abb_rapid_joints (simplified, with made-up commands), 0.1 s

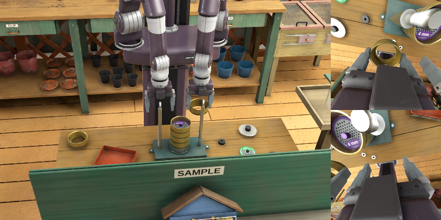R joints -23 14 47 108 3 10 20, 320 -77 167, 0 1 -100, -1 -100 -1, 94. L joints -21 19 39 114 -2 8 24, 320 90 168, 1 0 -100, 1 -100 0, 83. Torso joints 826. Base. Camera 1605 -217 1168, -78 10 -62, 11 99 2
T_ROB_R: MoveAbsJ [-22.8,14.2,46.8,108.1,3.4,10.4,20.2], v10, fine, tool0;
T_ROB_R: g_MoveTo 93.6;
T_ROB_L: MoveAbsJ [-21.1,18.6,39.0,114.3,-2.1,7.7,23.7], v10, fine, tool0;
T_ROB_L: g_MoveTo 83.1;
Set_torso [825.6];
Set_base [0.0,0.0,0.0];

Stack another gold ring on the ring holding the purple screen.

T_ROB_R: MoveAbsJ [-13.3,12.9,51.1,111.6,4.1,4.2,8.9], v400, fine, tool0;
T_ROB_R: g_MoveTo 94.0;
T_ROB_L: MoveAbsJ [-27.5,18.6,34.0,110.3,0.3,16.8,27.8], v300, fine, tool0;
T_ROB_L: g_MoveTo 73.0;
